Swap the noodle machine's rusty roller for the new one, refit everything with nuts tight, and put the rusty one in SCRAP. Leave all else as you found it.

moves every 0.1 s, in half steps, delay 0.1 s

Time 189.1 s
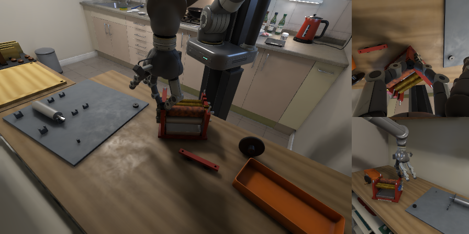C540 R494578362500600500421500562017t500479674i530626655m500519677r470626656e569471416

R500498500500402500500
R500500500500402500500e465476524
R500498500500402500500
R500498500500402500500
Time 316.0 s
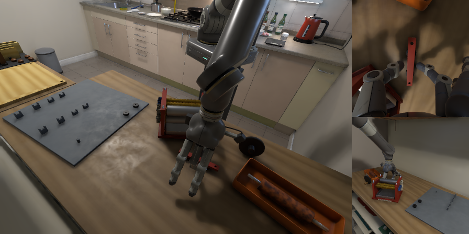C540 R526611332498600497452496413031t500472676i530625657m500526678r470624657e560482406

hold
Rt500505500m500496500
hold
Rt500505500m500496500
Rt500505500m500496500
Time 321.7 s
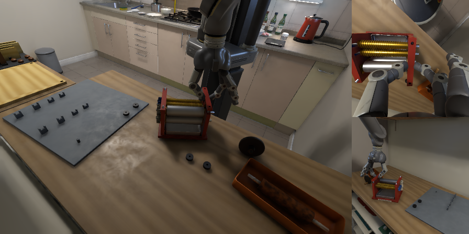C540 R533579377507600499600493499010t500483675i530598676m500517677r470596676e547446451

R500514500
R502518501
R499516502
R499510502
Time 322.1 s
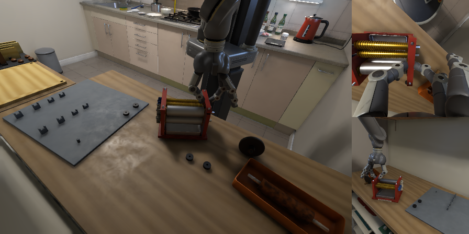C540 R533582377507600499600493499010t500483675i530598676m500517677r470596676e547447449

hold
R500500500
hold
Rt500520491m500467483r500499500
Rt500507498m500488496
Rt500499500m500501500r500501500
Rt500498500m500502500r500501500
Rt500497500m500502500
Rt500496500m500503500
Rt500488500i500513492m500510500r500514492
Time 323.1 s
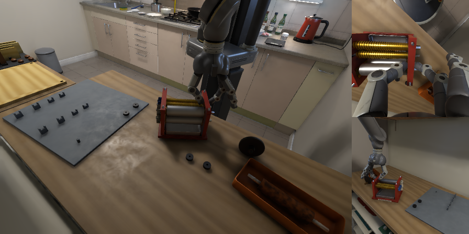C540 R533583377507600499600493499015t500481676i530598676m500520678r470596676e547447448

Rt500490500i500515491m500508500r500518489
Ri500516490r500522486
Ri500514490r500516488
R500498500i500511491r500510492
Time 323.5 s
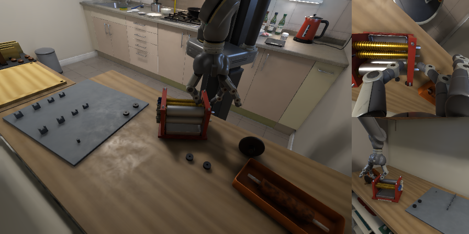C540 R533583377507600499600493499033t500471676i530612667m500528678r470612666e547447448

R500482500r500506495
R497466501500502500500i500505496r500504497
R491454505500512500500
R481450507503526499500i500505496
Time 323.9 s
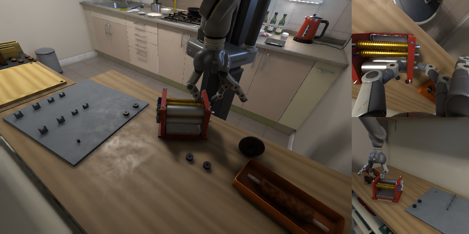C540 R533579377507600499600493499035t500470676i530620661m500528678r470624658e547446450

R463462514504556500500
R442478520506584501500
R432490524506598501500i500501499
R431494526506600501500
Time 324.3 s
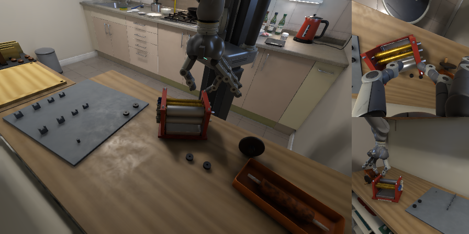C540 R525571380506600499591494458035t500470676i530623658m500528678r470625657e547444456

R433496526506600501500
R431498526505600503500e499500493
R429500525505600503500e501502489
R432500524505600503500
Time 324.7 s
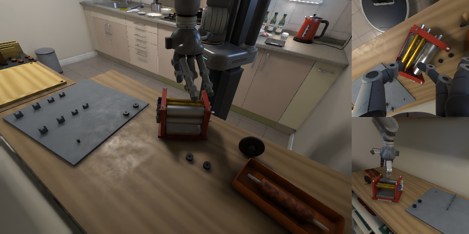C540 R509570386505600499534497406035t500470676i530623658m500528678r470624657e545444456

R434500525505600503500
R433500526504600502500
R431502526504600502500
R432502524504600502500e497510472
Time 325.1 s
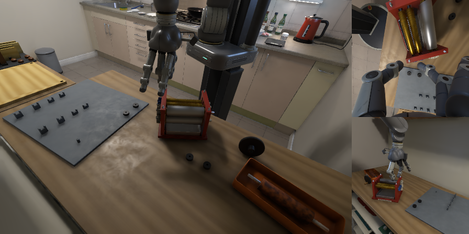C540 R494570391503600500457501410035t500470676i530623658m500528678r470624657e544445454

R432508524504600502500e498514466
R434516525503600503500e494518460
R431528526501600503500e492524450
R434540525501598503500
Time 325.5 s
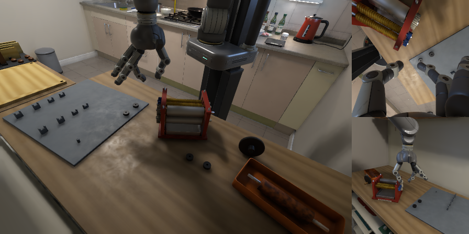C540 R478572397502600500406502466035t500470676i530623658m500528678r470624657e543448446

R439562523501590503500
R448580518501576503500
R463588514501552503500
R479584508498530504500
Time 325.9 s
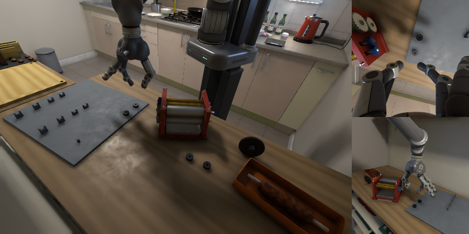C540 R465585401501600500406501535035t500470676i530623658m500528678r470624657e538458430

R491566505498514504500
R499544502
R503522499
hold
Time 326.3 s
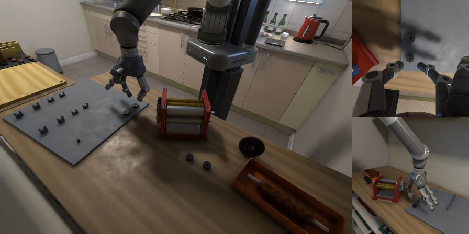C540 R462600402500600500413500548035t500470676i530623658m500528678r470624657e533465422

R502500501500500500500
hold
hold
hold
hold
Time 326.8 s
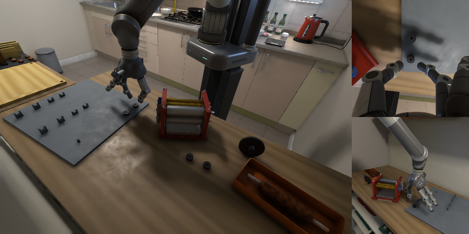C540 R462601402500600500412500548035t500470676i530623658m500528678r470624657e533466422

R497514501
R497526501
R498530499
R500528500
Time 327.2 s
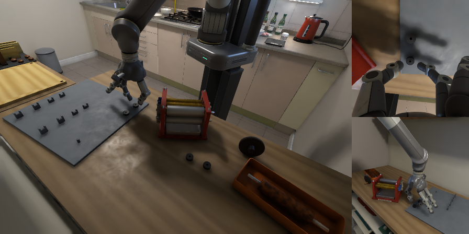C540 R462605403500600500412500548035t500470676i530623658m500528678r470624657e531467420

R500524500
R500520500
R500512500
hold
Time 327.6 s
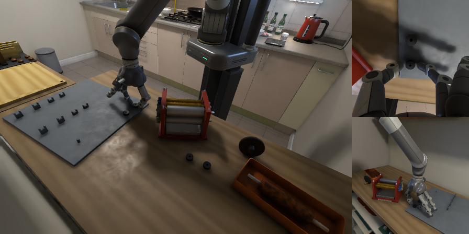C540 R461610402500600500412500548035t500470676i530623658m500528678r470624657e529470418

hold
Rt500504500m500496500
Rm500495500
Rt500504500m500495500
Rt500504500m500495500
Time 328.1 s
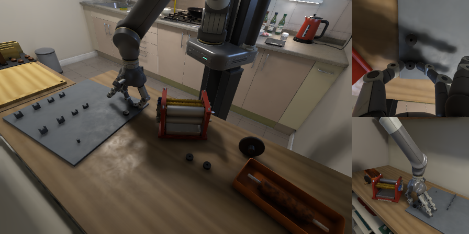C540 R462610402500600500412500548028t500473676i530623658m500525678r470624657e529470418

Rt500504500m500495500
Rt500504500m500495500
Rt500504500m500495500
Rt500505499i500501499m500491497r500499501
Rt500515494i500498502m500476489r500494505
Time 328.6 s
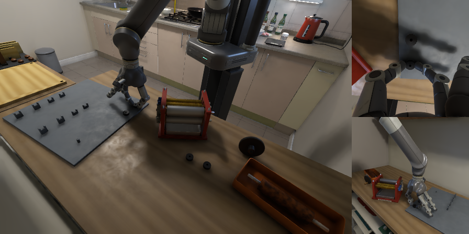C540 R462610402500600500412500548021t500476676i530623658m500520679r470624657e529470418

Rt500525488i500494505m500462479r500493506
Rt500528487i500491507m500460477r500492506
Rt500528487i500491507m500459477r500492506
Ri500494504r500492506
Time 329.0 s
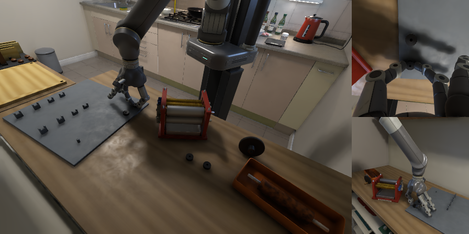C540 R462610402500600500412500548017t500478675i530616664m500519677r470618662e529470418

Ri500497502r500492505
Rr500492505
R500496500r500492505
R500484500r500492505
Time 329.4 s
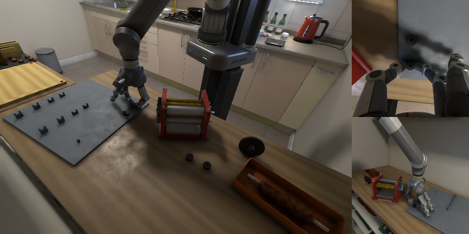C540 R462610402500600500412500548017t500479675i530606672m500519677r470608669e529470418

R500468500i500502498r500492505
R500446500r500493504e525474518
R502426501500494500500e531464529
R508412497500474500500e529452546
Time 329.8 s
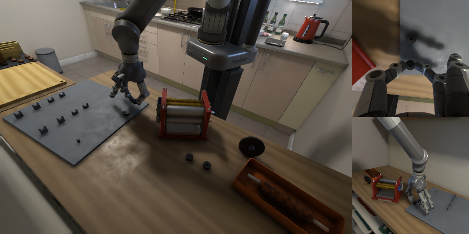C540 R461603402500600500412500548017t500479675i530603673m500519677r470599675e532467421

R515408496500450500500e525448560
R523418493500426500500
R528436491503410499500
R528452491503402499500
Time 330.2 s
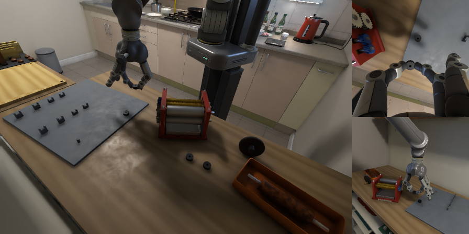C540 R465584401499600499401499514017t500479675i530602674m500519677r470597676e538455434

R529464489501402498500
R529472489501402498500
R531478490500402500500
R531484490500404500500
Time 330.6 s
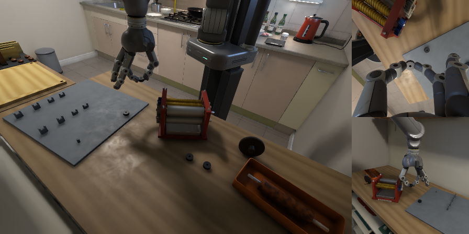C540 R471575399500600500419500441017t500479675i530602674m500519677r470597676e538449446

R530486492501404498500e505492522
R528488491501402498500
R530490487500402500500
R529492489500402500500
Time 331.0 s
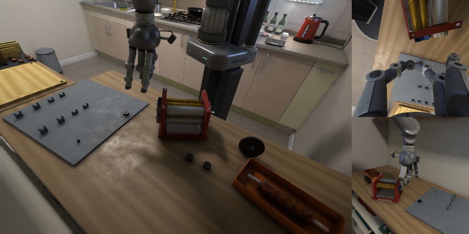C540 R478571397500600500482500402017t500479675i530602674m500519677r470597676e538446452

R530494492500402500500
R529496489500402500500
R529496489500402500500
R530498492500402500500
